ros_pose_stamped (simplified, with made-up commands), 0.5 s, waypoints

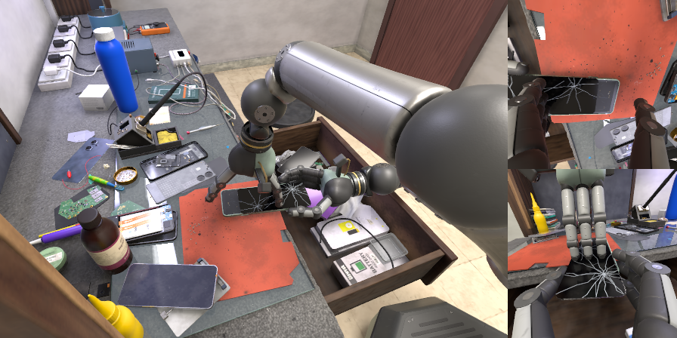R 378 509 6, 1 100 -9, 100 -1 0, 73, tips 0 -45 145, 23 38 147, 0 46 147, -23 38 146. L 373 616 37, 1 14 -99, 1 99 14, 126, tips 0 75 145, 23 -76 146, 0 -76 146, -23 -76 146. Camera -27 682 514, 70 -15 -70, -19 -98 2
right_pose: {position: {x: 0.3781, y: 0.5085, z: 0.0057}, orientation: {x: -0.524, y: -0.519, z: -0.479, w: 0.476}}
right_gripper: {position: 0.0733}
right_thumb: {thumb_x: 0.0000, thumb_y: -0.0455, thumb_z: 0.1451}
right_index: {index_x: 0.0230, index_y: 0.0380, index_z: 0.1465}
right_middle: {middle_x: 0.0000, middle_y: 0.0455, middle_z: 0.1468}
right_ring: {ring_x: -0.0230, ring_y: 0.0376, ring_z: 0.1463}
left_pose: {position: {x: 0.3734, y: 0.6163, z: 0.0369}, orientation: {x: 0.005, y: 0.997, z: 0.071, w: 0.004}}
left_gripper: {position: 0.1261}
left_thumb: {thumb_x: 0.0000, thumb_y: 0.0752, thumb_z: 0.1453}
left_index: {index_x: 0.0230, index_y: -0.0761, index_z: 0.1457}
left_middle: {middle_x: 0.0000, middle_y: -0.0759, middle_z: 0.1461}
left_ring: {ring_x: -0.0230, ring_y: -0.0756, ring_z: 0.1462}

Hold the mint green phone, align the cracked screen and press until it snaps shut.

right_pose: {position: {x: 0.3782, y: 0.5086, z: 0.0055}, orientation: {x: -0.524, y: -0.520, z: -0.479, w: 0.476}}
right_gripper: {position: 0.0580}
right_thumb: {thumb_x: 0.0000, thumb_y: -0.0430, thumb_z: 0.1451}
right_index: {index_x: 0.0230, index_y: 0.0377, index_z: 0.1465}
right_middle: {middle_x: 0.0000, middle_y: 0.0428, middle_z: 0.1468}
right_ring: {ring_x: -0.0230, ring_y: 0.0374, ring_z: 0.1464}
left_pose: {position: {x: 0.3738, y: 0.6261, z: 0.0350}, orientation: {x: 0.009, y: 0.997, z: 0.076, w: 0.008}}
left_thumb: {thumb_x: 0.0000, thumb_y: 0.0756, thumb_z: 0.1453}
left_index: {index_x: 0.0230, index_y: -0.0703, index_z: 0.1480}
left_middle: {middle_x: 0.0000, middle_y: -0.0722, middle_z: 0.1471}
left_ring: {ring_x: -0.0230, ring_y: -0.0727, ring_z: 0.1472}
